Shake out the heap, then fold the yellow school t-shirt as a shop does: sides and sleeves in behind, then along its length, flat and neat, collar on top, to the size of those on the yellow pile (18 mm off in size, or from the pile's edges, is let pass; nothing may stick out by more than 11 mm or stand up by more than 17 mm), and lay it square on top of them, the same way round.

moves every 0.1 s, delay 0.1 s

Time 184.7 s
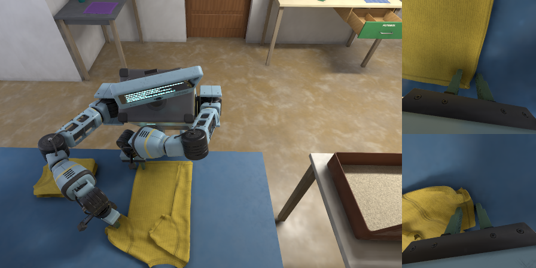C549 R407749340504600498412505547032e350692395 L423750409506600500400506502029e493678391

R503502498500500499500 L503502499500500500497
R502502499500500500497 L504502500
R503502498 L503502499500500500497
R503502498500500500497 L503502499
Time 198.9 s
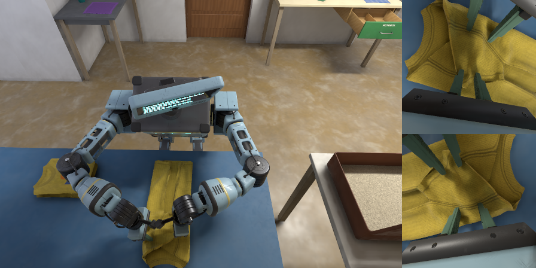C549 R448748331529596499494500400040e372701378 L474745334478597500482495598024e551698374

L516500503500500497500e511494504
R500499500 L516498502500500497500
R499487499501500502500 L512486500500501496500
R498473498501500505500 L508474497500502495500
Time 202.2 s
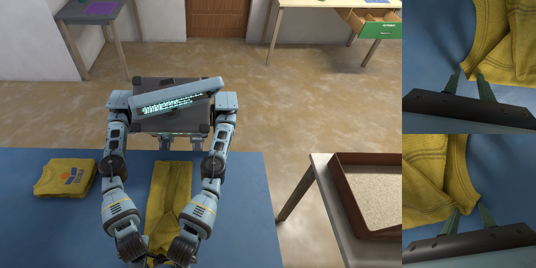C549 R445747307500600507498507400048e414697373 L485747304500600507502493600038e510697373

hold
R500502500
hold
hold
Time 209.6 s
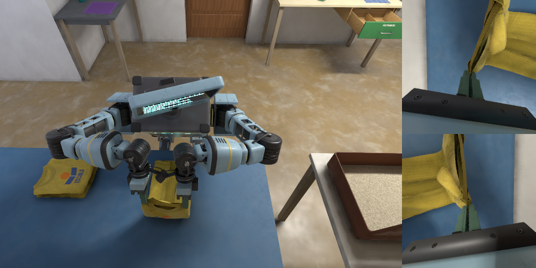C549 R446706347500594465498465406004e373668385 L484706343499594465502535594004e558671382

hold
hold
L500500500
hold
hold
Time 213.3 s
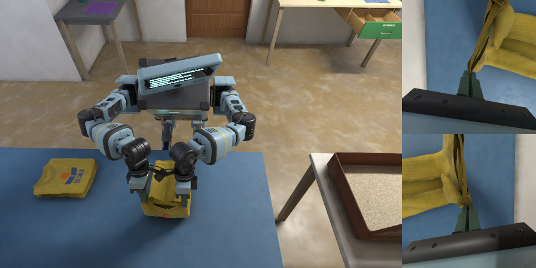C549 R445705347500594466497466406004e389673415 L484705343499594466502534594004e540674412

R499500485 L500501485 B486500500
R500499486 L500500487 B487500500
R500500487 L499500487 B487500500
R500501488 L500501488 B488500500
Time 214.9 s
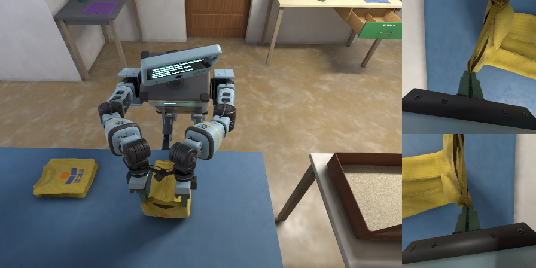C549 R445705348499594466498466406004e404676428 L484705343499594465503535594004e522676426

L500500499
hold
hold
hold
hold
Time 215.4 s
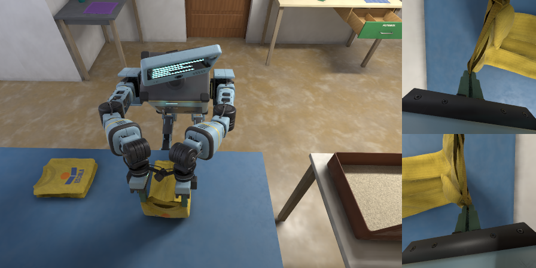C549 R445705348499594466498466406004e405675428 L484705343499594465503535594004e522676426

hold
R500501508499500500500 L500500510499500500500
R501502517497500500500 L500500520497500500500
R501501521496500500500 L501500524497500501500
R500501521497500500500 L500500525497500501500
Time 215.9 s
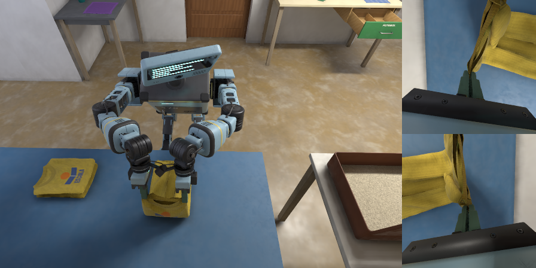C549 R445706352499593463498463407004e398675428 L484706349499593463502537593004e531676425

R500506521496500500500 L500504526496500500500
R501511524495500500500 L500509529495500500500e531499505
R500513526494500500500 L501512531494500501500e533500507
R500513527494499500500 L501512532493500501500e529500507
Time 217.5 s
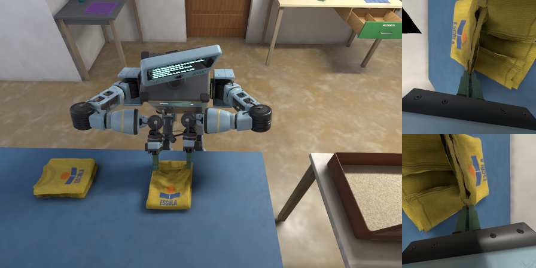C549 R446732396499570429498429430004e370682433 L485731398498570429502571570004e562682431

R501511515495500500500e507504496 L500512516495500500500
hold
hold
L500499500
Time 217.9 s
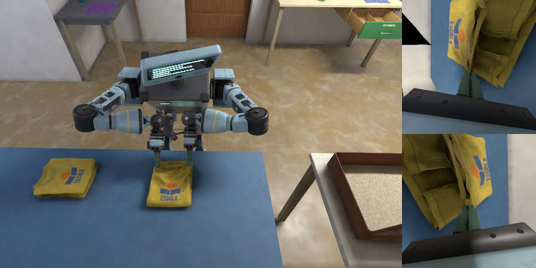C549 R446736402499564424498424436004e373684431 L485736404498564424502577564004e559685429

hold
hold
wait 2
R500502506 L501502505
R500504511 L501505510
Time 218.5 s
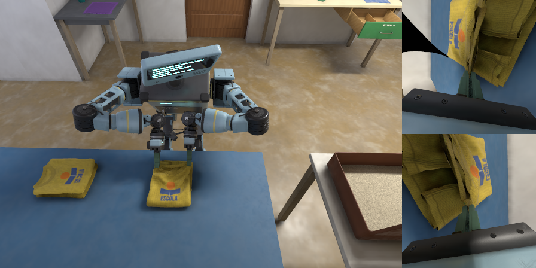C549 R446736402499565424498424435004e373684431 L485736405498565424502576564004e559685429

R500505513 L501506511
R500506513 L501506511
R500506512 L501506511
R500506512 L501506510
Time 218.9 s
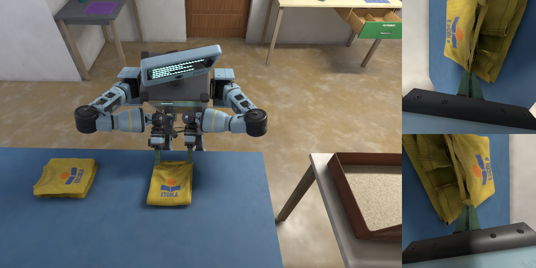C549 R446739408499564424498424436004e374685431 L485739410498564424502576564004e558686428

R500507512 L501507509
R501507511 L500507509
R500504506 L500504506
hold
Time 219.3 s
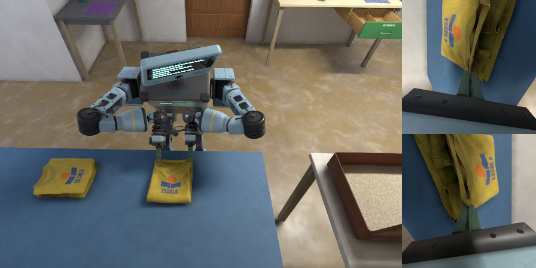C549 R446742412499564424498424436004e377687429 L485741414498564424502576564004e556688427

L500500500500500501500
hold
hold
R501500502 L502501501
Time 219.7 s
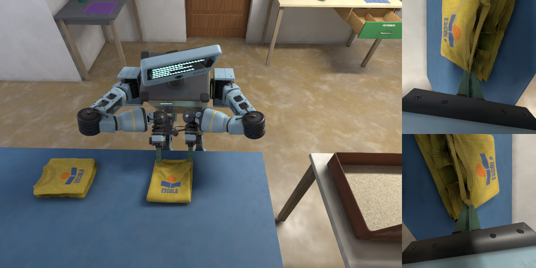C549 R446742412499565424498424436004e377688429 L485742414498564424501576564004e556689427

R502500504 L503501503
R502501503
hold
hold
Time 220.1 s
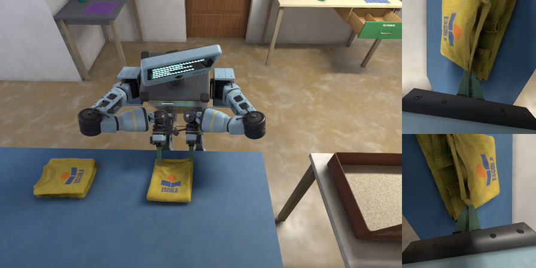C549 R447742414499565424498424435004e378688429 L486742415498564424501577564004e556689427

hold
hold
R500498499500500500516 L500499500500500500516
R500497498 L500498499
R500497498 L500497498
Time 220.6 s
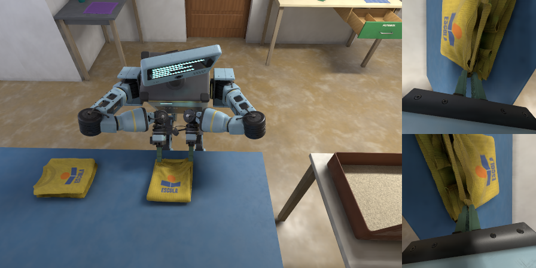C549 R447741413499565424498424435011e378688429 L486742415498565424501576564018e556689427

R500497499 L500497499
R500497501501500500500 L500497501502500499500
R500497504504500500500 L501496504504500499500e501493502
R500495508507500500500 L501495506506500500500e504491503
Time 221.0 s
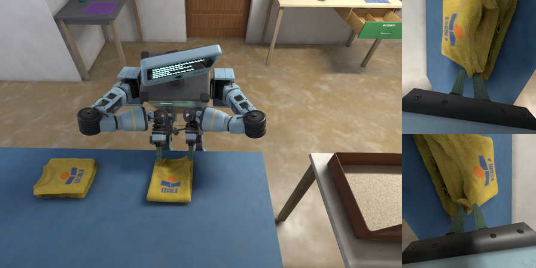C549 R447740413499566425498425434020e377687429 L486740415498566425502575566020e557688427

R500492512508500500500 L501493509508500500500
R500492513509500500500 L501492510509500500500
R499492513509500500500e496490504 L501491509509500500500e504498502
R498489513510500500500e498494503 L502489510510500499500e507492505
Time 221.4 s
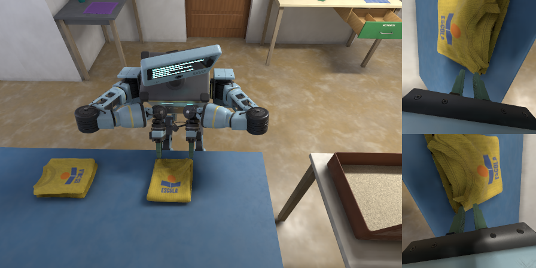C549 R446737418499575434498434425020e376685430 L487737419498575433502567575020e559684429

R498486512510500500500e493492505 L503488510510500499500
R498491507507500500500e495490505 L501492506506500500500
Re499496502 L500497502
R500500500 L500499500501500500500
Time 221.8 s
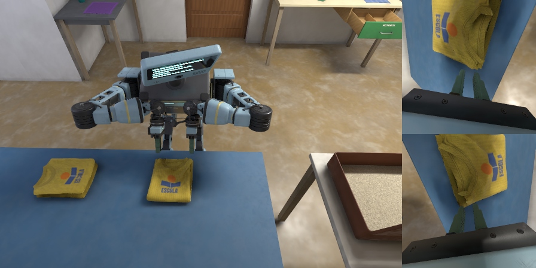C549 R446733423499582443498443418020e373681432 L487733422498582442502558582020e561682431

hold
hold
hold
R500500499 L500500499
R500500498 L500500498 B499500500
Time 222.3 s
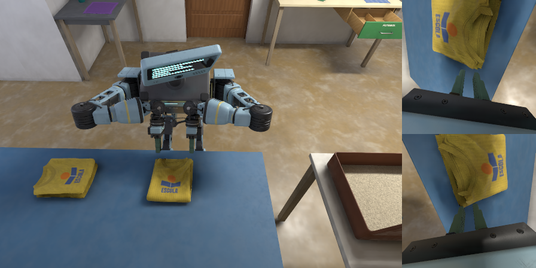C549 R446733423499582443498443418020e373681432 L487733422498582443502557582020e562681431

R500500497 L500500497 B497500500
R500500496 L500500497 B496500500
R500500496 L500500496 B495500500
R500500494 L500500494 B494500500
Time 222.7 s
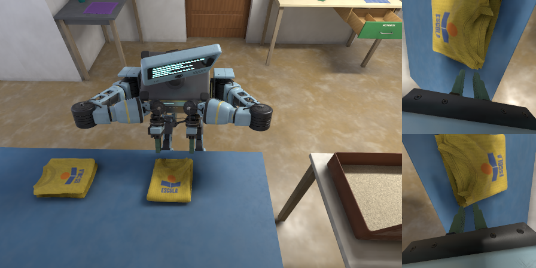C549 R446733422499582443498443418020e373681433 L487733422499582443502557582020e562682432

R500500493 L500500493 B493500500
R500500492 L500500493 B493500500
R500500492 L500500492 B492500500
R500500491 L500500490 B491500500
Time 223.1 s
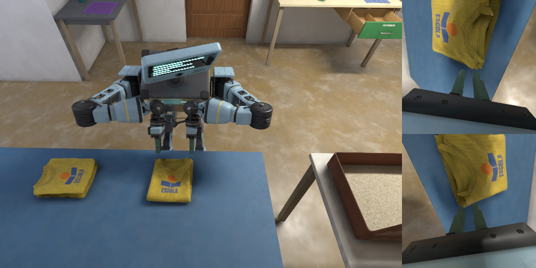C549 R446733422499582443498443418020e372682436 L487733422498582443502557582020e563682435

R500500490 L500500489 B489500500
R499500489 L500500489 B489500500
R499500488 L499500489 B488500500
R500500487 L499500487 B487500499
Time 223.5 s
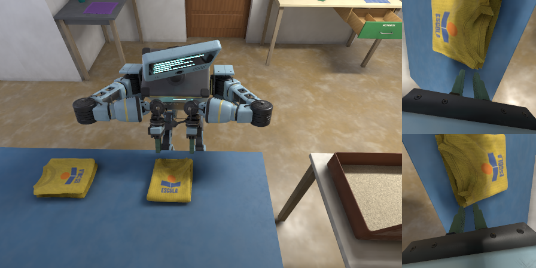C549 R446733422499582443498443418020e371683441 L487733422498582443502557582020e564683440

R500500487 L500500487 B487500499
R500499486 L500500487 B486500500
R500500485 L500501485e501499501 B485500500
R499500485 L500500485 B485500500
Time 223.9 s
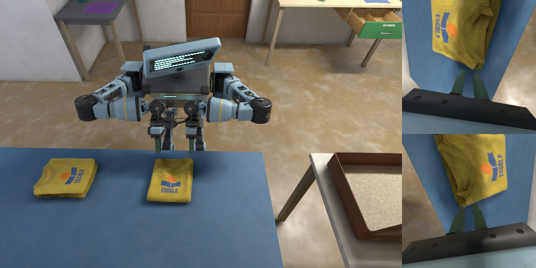C549 R446733422498582443498443418020e370684447 L487733422498582443502557582020e565684445

R499500485 L499499485 B485500500
R500501484e499500500 L499500484 B484500500
R500500484e501499500 L500500484 B484500500
R500499484 L500500484 B484500500
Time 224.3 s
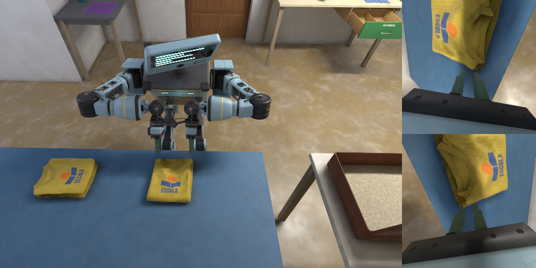C549 R446733422498582443498443418020e370684454 L487733422498582443502557582020e565684452

R500500484 L500501483 B483500500
R500500483 L499500483 B483500500
R500500483 L499499484 B483500500
R499500483 L499500483 B483500499
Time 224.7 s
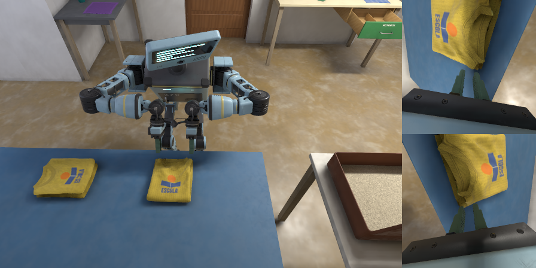C549 R446733422499582443498443418020e370685461 L487733422498582443502557582020e565686459

R499500483 L500500483 B483500499
R500500483 L500500483 B483500500
R500500484 L499500484 B484500500
R500500484e502499499 L499500484 B484500500
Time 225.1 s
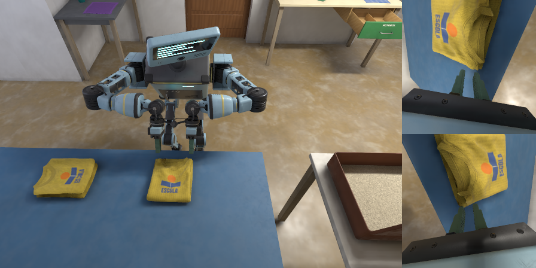C549 R445733422498582443498443418020e371686468 L487733422498582443502557582020e564687466

R500500484e503498499 L500500484e497498499 B484500500
R499500485 L500500485 B484500500
R500499485 L500499485 B485500500
R500500485 L500501485 B486500500
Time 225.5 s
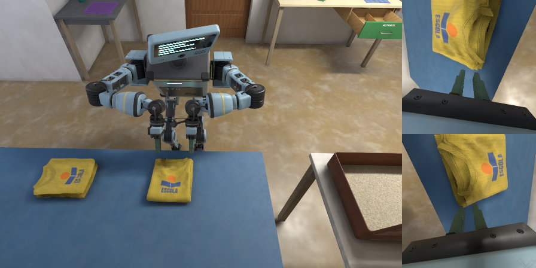C549 R445733422498582443498443418020e372686475 L487733422498582443502557582020e563687473

R500500486 L499500486 B486500500
R499501487 L499500487 B486500500
R499500488 L500499488499500499500 B487500500
R500500488 L500500488 B488500499
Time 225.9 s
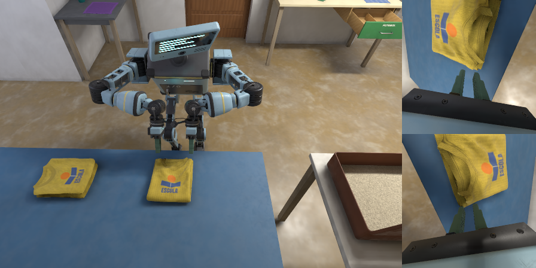C549 R445733423498582443498443418020e374687480 L487733422498582443502557582020e561688478

R500500488 L500501488500500500500 B489500499
R500500489 L500501489 B490500500
R500500491 L499500491 B490500500
R500500492 L499500492 B491500500
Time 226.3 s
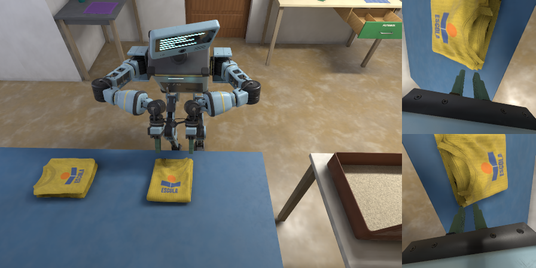C549 R445733422498582443498443418020e376688484 L487733422498582443503557582020e559688482

R500500492 L500500492 B492500500
R500500493 L501500493 B493500500
R500501494 L500501494 B494500500
R499500495 L499500495 B495500500
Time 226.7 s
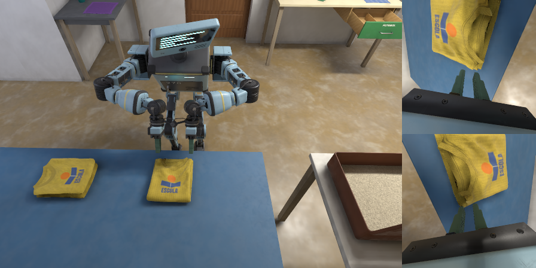C549 R445733423498582443498443418020e377689488 L487733422498582443503557582020e558689485

R499500496 L499500496 B496500500
R500500497 L500500497
B499500500
hold
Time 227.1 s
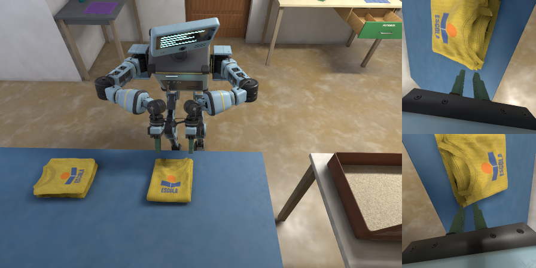C549 R445733423498582443498443418020e378689489 L486733422498582443503557582020e557689486

hold
hold
hold
R502501489500500500487 L496501489500500500487
R503503478 L492503478
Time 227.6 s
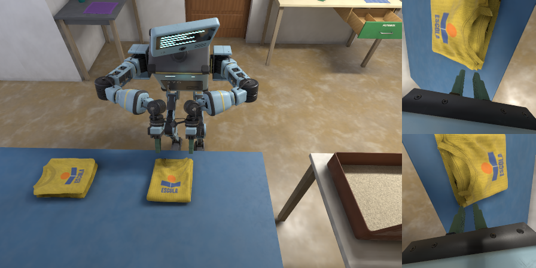C549 R445733422498582443498443418018e378689489 L486733421498582443503557582020e557689486

R504504474 L490504473
R504504473 L489505473500499500500
R505509468499500500500 L488511470
R504516465 L488518467
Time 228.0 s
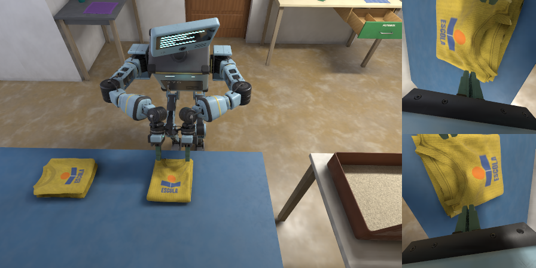C549 R447734412498582443498443418003e384691487 L482734411498582443502557582004e549691484

R503519474 L492521476
R502518487 L497518489
R501512496e503504499 L499512498e498503500
R500509499 L499508500
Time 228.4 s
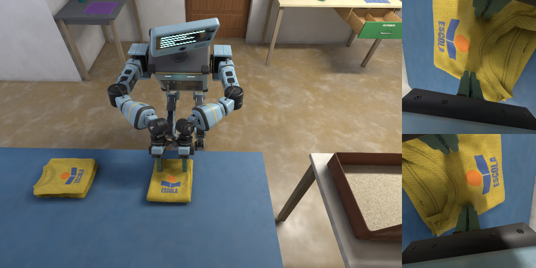C549 R448743401498582443498443418003e393697485 L479743401499582443502557582004e539697482

R499507500 L500507500
R500507500 L500507500
R500504500 L500504500
hold
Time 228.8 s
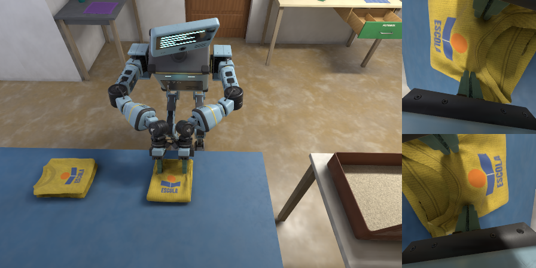C549 R448745401498582442498442418003e393698485 L479745401498582442502558582003e539698481

hold
hold
R500502500
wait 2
R500502506 L501502506
R500502512 L501502513
R500501520 L501502520
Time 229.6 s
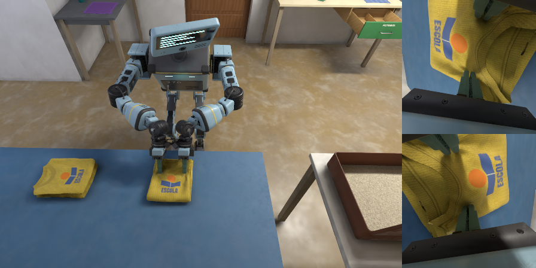C549 R448745402498582442498442418003e392698485 L479745402498582442502558582003e540698482

R501501525 L501502525
R501502528 L501502528
R501502528e486494504 L501502528
R500502528 L501502528
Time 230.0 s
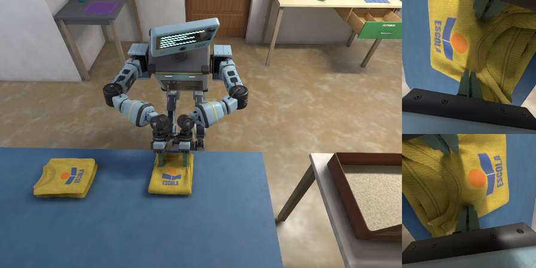C549 R448745412498581442498442419003e386697486 L479745412499581442502558581003e546697483

R501502528 L501502528
R501502528 L502502528e512497503
R501502527 L501502527e510495503
R500502523 L501502523e507498502
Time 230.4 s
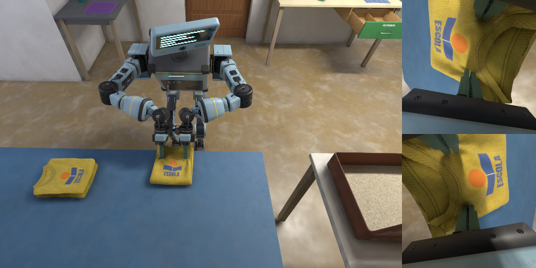C549 R449745422498581442498442419003e380695488 L479746422499581442502558581003e552696484

R501502517 L501502517e506497502
R501502509 L501502509e503499501
hold
hold
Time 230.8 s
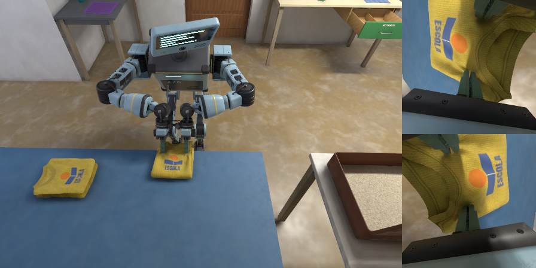C549 R449745431498581442498442419003e378695488 L480746431499582442502558582003e554694485

hold
hold
hold
hold
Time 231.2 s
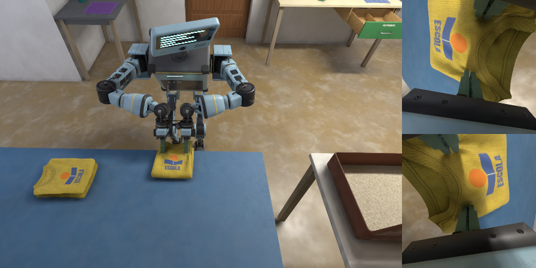C549 R449746431498581442498442419003e378695488 L480746431499582442502558582003e554695485

hold
hold
hold
hold
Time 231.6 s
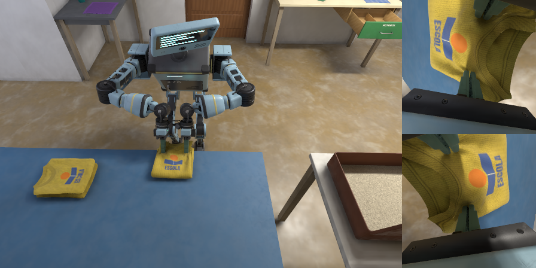C549 R449746431498581442498442419003e378695488 L480746431499582442502558582003e554695485

hold
hold
hold
hold
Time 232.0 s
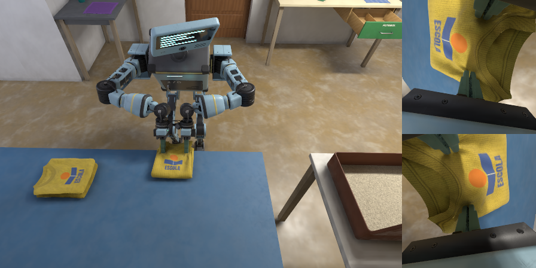C549 R449746431498581442498442419003e378695488 L480746431499582442502558582003e554695485

hold
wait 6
R500490503 L501490503
R500478507500500500500 L502477507500501500500
R500470518494500500500 L504469517495502500500
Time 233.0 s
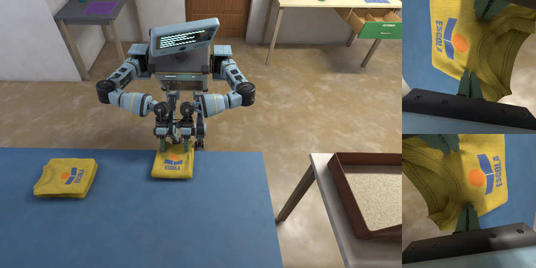C549 R449743432498582442498442418003e378694488 L480743432499582443502557582004e554694485

R500470530489500500500e488482507 L505470526491504501500
R500480533487500500500e490486506 L507481530489505501500
R500493532488500501500 L508492530489505501500
R500500531488500501500 L508499529490505501500
